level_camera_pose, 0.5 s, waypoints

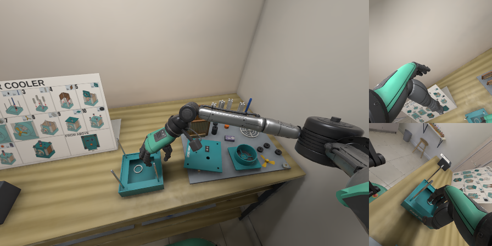R -89 461 275, -8 100 -1, -94 -8 -33, 43, tips 15 18 125, 21 76 126, 4 75 126, -13 76 121, -27 78 109. L -197 -17 437, 0 100 0, 23 0 -97, 96, tips 15 12 123, 21 -106 124, 4 -106 125, -13 -107 122, -28 -104 102. Base. Head -14 41. Camera 549, 1 70 71, 100 -1 0
R478615319492600499406492467043t500500500i500500500m500500500r500500500l500500500 L451496359500600500523500403096t500500500i500500500m500500500r500500500l500500500 B500500500 E500500

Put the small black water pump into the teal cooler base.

R478591319492600499406492467043i500501500
